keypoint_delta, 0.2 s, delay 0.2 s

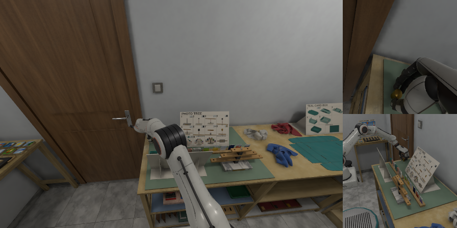R -160 734 735, 1 100 0, 42 0 91, 22, tips 21 40 177, 34 83 178, 9 83 178, -14 57 94, -30 55 85. Base. Camera 775, 0 53 85, 100 0 0

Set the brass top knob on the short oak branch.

R504494498507500517492500484t501514497i499495498m500495497r500500496l501501496
